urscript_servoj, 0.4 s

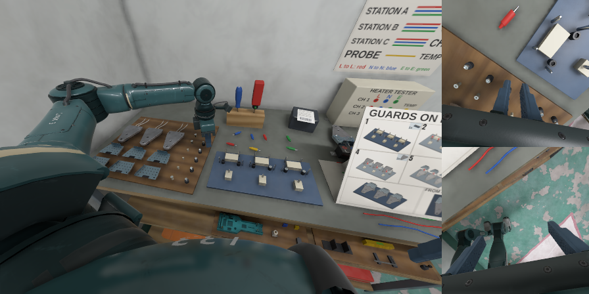R joints 65 77 -59 127 90 -98 48, 346 -320 109, 0 0 -100, 0 -100 0, 110. L joints 88 60 -91 102 88 -87 -8, 463 303 71, 2 0 -100, -76 -65 -1, 18. Torso joints 375. Base. Head 29 43. Camera 101 41 458, 64 36 -68, 49 -87 0
servoj([1.1409, 1.3455, -1.0376, 2.2104, 1.5626, -1.7159, 0.8404]) # right
rq_move(0) # right
servoj([1.5353, 1.0461, -1.5901, 1.7715, 1.5354, -1.5121, -0.1397]) # left
rq_move(213) # left
set_torso([0.375])
set_base([0.000, 0.000, 0.0000])
set_head([0.5132, 0.7508])

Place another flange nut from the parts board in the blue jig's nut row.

servoj([1.1416, 1.3448, -1.0373, 2.2103, 1.5625, -1.7170, 0.8409]) # right
servoj([1.5039, 1.1444, -1.5650, 1.5934, 1.5328, -1.5085, -0.4249]) # left
